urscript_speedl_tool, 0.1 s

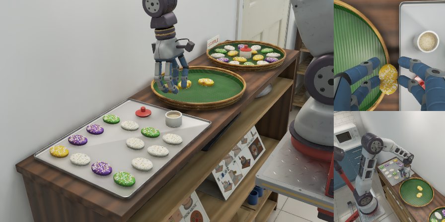R 9 464 1051, 14 99 -10, -56 -1 -83, 30, tips 18 -23 147, 18 23 147, -18 23 146, -18 -23 147. Camera 544, -1 46 89, 100 3 0

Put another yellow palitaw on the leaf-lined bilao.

speedl(in_tool([0.014, -0.217, 0.025, 0.00, 0.00, 0.00]), a=5)
rq_move(196)
set_thumb([0.000, 0.000, 0.000])
set_index([0.000, 0.000, 0.000])
set_middle([0.000, 0.000, 0.000])
set_ring([0.000, 0.000, 0.000])
